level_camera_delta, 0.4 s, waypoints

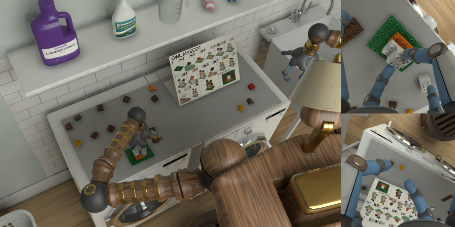R 654 1290 1089, 0 100 0, -97 0 -25, 44, tips 0 -32 179, 146 0 158, 0 32 179, -146 0 158. L -78 1596 862, 1 100 -1, 46 -1 -89, 31, tips 0 26 177, 116 0 177, 0 -25 177, -116 0 176. Base. Camera 1674, 4 83 56, 100 -5 0

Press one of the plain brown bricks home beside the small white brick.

R500500500500500500499t500500500i501500499m500500500r499500499 L471459529501487498509t500504501i519500490m500494501r483500491 B500500500
